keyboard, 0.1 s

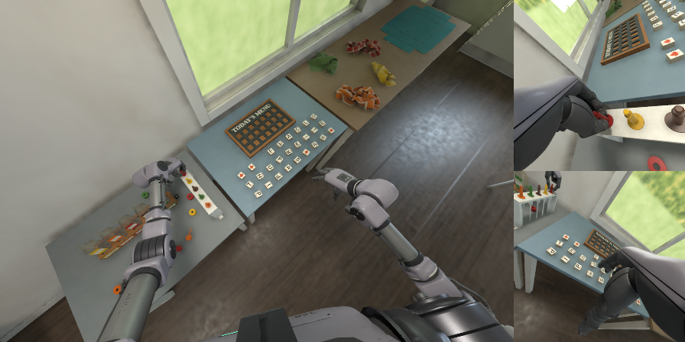R 285 698 197, 0 100 0, -60 0 80, 96, tips 15 -12 123, 26 105 124, 5 106 125, -16 106 122, -40 102 103. L -387 840 319, 0 100 0, -31 0 -95, 6, tips 15 -35 125, 21 -57 126, 5 -53 126, -11 -40 66, -27 -38 59. Base. Camera 1789, 0 93 36, 100 0 0

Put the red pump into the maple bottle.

L> x6 thumb 1 -5 -3 middle 0 2 -1 ring 0 0 -1
